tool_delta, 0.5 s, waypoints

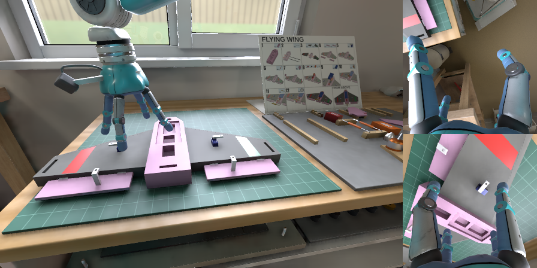R -138 154 327, 6 100 0, 1 0 100, 126, tips 0 -72 123, 69 0 126, 0 72 123, -69 0 126. L -373 36 85, -1 100 0, 64 1 -77, 122, tips 0 68 123, 93 0 111, 0 -68 123, -96 0 109. Base. Head -26 28. Camera 232, 0 46 89, 100 0 0

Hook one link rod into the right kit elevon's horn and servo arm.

R451510500500500522477t500515500i487500497m500485500r511500497 L500500500500500500499t500499500i503500497m500501500r500500500 B500500501
